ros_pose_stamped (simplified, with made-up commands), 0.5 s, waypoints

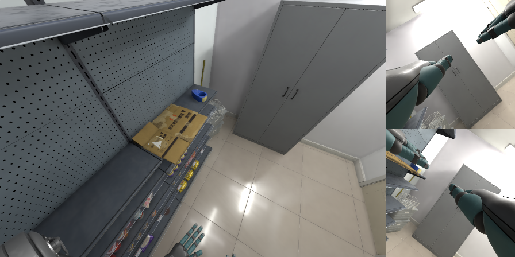R 191 -127 1145, 59 12 -80, 78 17 60, 28, tips 55 104 74, 27 141 101, 5 154 102, -17 145 98. L 203 40 1150, 60 -17 -78, -75 21 -62, 28, tips 56 -104 74, 27 -140 101, 5 -154 102, -17 -142 101. Base. Head 31 49. Camera 227 40 1921, 56 34 -76, 51 -86 0
right_pose: {position: {x: 0.1906, y: -0.1270, z: 1.1450}, orientation: {x: 0.596, y: 0.738, z: 0.244, w: 0.203}}
right_gripper: {position: 0.0283}
right_thumb: {thumb_x: 0.0553, thumb_y: 0.1038, thumb_z: 0.0743}
right_index: {index_x: 0.0267, index_y: 0.1406, index_z: 0.1006}
right_middle: {middle_x: 0.0047, middle_y: 0.1538, middle_z: 0.1018}
right_ring: {ring_x: -0.0175, ring_y: 0.1451, ring_z: 0.0976}
left_pose: {position: {x: 0.2035, y: 0.0401, z: 1.1500}, orientation: {x: -0.570, y: 0.753, z: -0.262, w: 0.199}}
left_gripper: {position: 0.0282}
left_thumb: {thumb_x: 0.0560, thumb_y: -0.1038, thumb_z: 0.0743}
left_index: {index_x: 0.0266, index_y: -0.1404, index_z: 0.1008}
left_middle: {middle_x: 0.0048, middle_y: -0.1536, middle_z: 0.1018}
left_ring: {ring_x: -0.0170, ring_y: -0.1421, ring_z: 0.1011}
base: {forward: 0.0000, left: 0.0000, turn_left: 0.000}
head: {pan: 0.541, tilt: 0.862}

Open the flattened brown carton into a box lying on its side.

right_pose: {position: {x: 0.1905, y: -0.1274, z: 1.1456}, orientation: {x: 0.596, y: 0.738, z: 0.244, w: 0.203}}
right_gripper: {position: 0.0286}
right_index: {index_x: 0.0269, index_y: 0.1434, index_z: 0.0968}
right_middle: {middle_x: 0.0048, middle_y: 0.1537, middle_z: 0.1019}
right_ring: {ring_x: -0.0173, ring_y: 0.1448, ring_z: 0.0978}
left_pose: {position: {x: 0.2035, y: 0.0400, z: 1.1499}, orientation: {x: -0.570, y: 0.753, z: -0.262, w: 0.199}}
left_index: {index_x: 0.0267, index_y: -0.1425, index_z: 0.0978}
left_middle: {middle_x: 0.0048, middle_y: -0.1531, middle_z: 0.1019}
left_ring: {ring_x: -0.0172, ring_y: -0.1449, ring_z: 0.0971}
base: {forward: 0.0132, left: 0.0001, turn_left: 0.045}
